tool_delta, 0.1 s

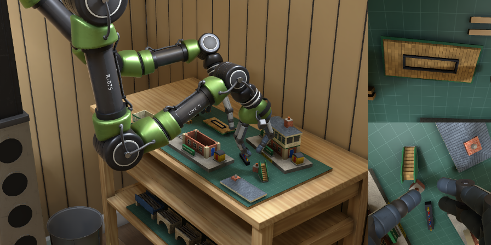R 182 766 1403, -1 100 0, -97 -1 -23, 17, tips 0 -18 145, 12 16 146, -12 16 146. L 102 810 1712, -1 100 1, 53 1 -85, 126, tips 0 75 145, 12 -74 146, -12 -74 147. Base. Camera 862, -1 44 90, 100 1 0

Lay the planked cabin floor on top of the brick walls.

R501499501501501501500t500501500i500500500m500501501 L500502501499500500500t500500500i500501500m500501500 B500500500
